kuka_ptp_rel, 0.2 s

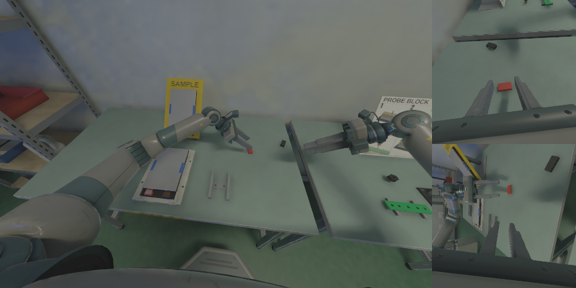R joints 35 62 -24 102 -65 80 31, 547 -313 187, 6 79 -61, -5 -61 -79, 24. L joints 57 19 -62 88 -103 59 -27, 664 -96 74, 12 -72 -68, -99 -17 0, 52. Torso joints 750. Base. Camera 134 7 624, 67 8 -74, 12 -99 0

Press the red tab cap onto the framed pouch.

L: PTP_REL {A1 -1.32, A2 -1.23, A3 -0.62, A4 -2.66, A5 -0.44, A6 -1.64, A7 -2.15}
